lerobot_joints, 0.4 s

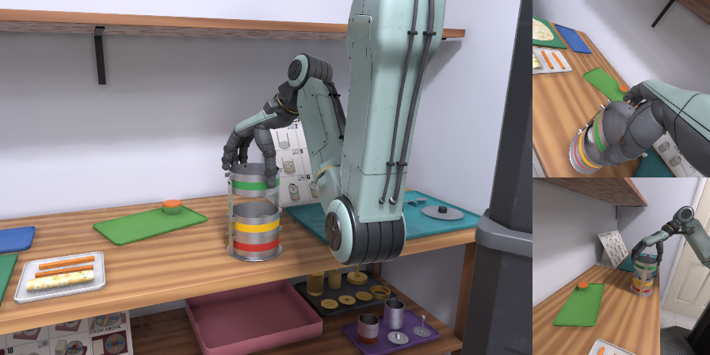R joints 41 -1 136 22 -98 -23, 449 -196 192, 8 -1 -100, 99 -12 8, 115, tips 23 -7 148, 27 132 145, 5 121 148, -17 116 145. Torso joints 737. Base. Camera -114 542 433, 56 -79 -26, -82 -58 1
{"j1.pos": 41.3, "j2.pos": -0.5, "j3.pos": 135.9, "j4.pos": 22.4, "j5.pos": -98.3, "j6.pos": -23.4, "grip.pos": 100, "thumb_x.pos": 22.9, "thumb_y.pos": -7.1, "thumb_z.pos": 148.1, "index_x.pos": 27.0, "index_y.pos": 132.1, "index_z.pos": 145.0, "middle_x.pos": 4.7, "middle_y.pos": 121.4, "middle_z.pos": 148.5, "ring_x.pos": -17.2, "ring_y.pos": 115.9, "ring_z.pos": 145.1, "t1.pos": 737.4, "forward.pos": 0.0, "left.pos": 0.0, "turn_left.pos": 0.0}

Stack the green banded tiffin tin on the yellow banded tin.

{"j1.pos": 41.4, "j2.pos": -4.4, "j3.pos": 131.8, "j4.pos": 22.1, "j5.pos": -90.9, "j6.pos": -26.5, "grip.pos": 87, "thumb_x.pos": 20.2, "thumb_y.pos": 0.4, "thumb_z.pos": 149.0, "index_x.pos": 27.0, "index_y.pos": 132.3, "index_z.pos": 144.9, "middle_x.pos": 4.5, "middle_y.pos": 115.7, "middle_z.pos": 148.3, "ring_x.pos": -16.7, "ring_y.pos": 110.2, "ring_z.pos": 146.1, "t1.pos": 737.5, "forward.pos": 0.0, "left.pos": 0.0, "turn_left.pos": 0.0}
